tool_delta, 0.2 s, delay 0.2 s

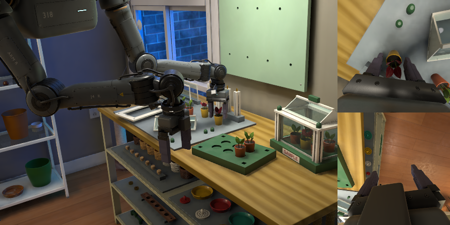R -12 467 1009, 0 100 0, -59 0 -81, 94. L 188 588 1639, 0 100 0, -88 0 47, 58. Base. Camera 643, -2 32 95, 100 7 0

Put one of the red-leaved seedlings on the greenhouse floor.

R500500500 L500500511500500500479 B500500500
